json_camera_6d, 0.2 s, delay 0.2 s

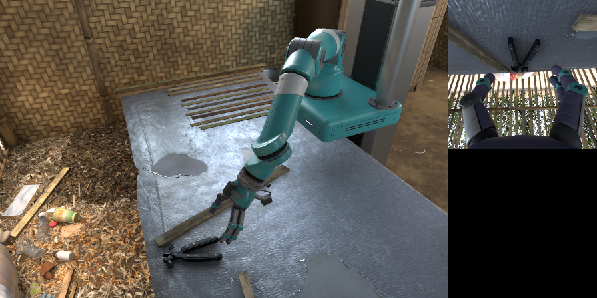R -10 180 788, -51 80 33, 32 53 -79, 86, tips 0 -51 122, 10 50 123, -10 50 123. Camera 685, -4 -82 -57
{"arm": {"position": [-0.010, 0.180, 0.788], "rotation": [0.799, 0.293, 0.525, 0.323, 0.527, -0.786], "gripper": 0.086, "thumb": [0.000, -0.051, 0.122], "index": [0.010, 0.050, 0.123], "middle": [-0.010, 0.050, 0.123]}}

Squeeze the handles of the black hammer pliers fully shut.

{"arm": {"position": [-0.016, 0.220, 0.807], "rotation": [0.742, 0.372, 0.557, 0.322, 0.531, -0.784], "gripper": 0.086, "thumb": [0.000, -0.051, 0.122], "index": [0.010, 0.050, 0.123], "middle": [-0.010, 0.050, 0.123]}}
